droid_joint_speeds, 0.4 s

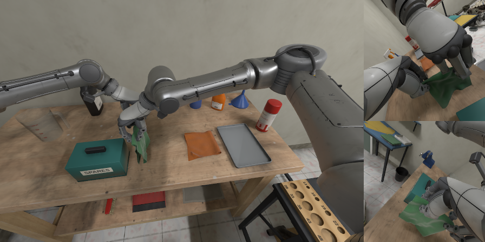R joints 90 40 -81 118 87 -43 9, 509 105 332, 0 2 -100, 0 100 2, 1, tips 18 45 132, 25 62 135, 6 61 134, -11 47 60. L joints 77 59 -66 107 111 -58 -31, 609 104 333, -1 -3 -100, -1 100 -3, 1, tips 18 -44 133, 25 -61 135, 7 -62 135, -11 -47 60. Torso joints 750. Base. Head -8 42. Camera 140 -10 734, 73 -10 -67, -14 -99 0

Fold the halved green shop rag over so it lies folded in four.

[0.00, 0.00, 0.00, 0.00, 0.00, 0.00, 0.00, 1.00, 0.000, 0.000, 0.000, 0.000, 0.000, 0.000, 0.000, 0.000, 0.000, 0.000, 0.000, 0.000, 0.00, 0.00, 0.00, 0.00, 0.00, 0.00, 0.00, 1.00, 0.000, 0.000, 0.000, 0.000, 0.000, 0.000, 0.000, 0.000, 0.000, 0.000, 0.000, 0.000, 0.000, 0.000, 0.000, 0.000, 0.00, 0.00]
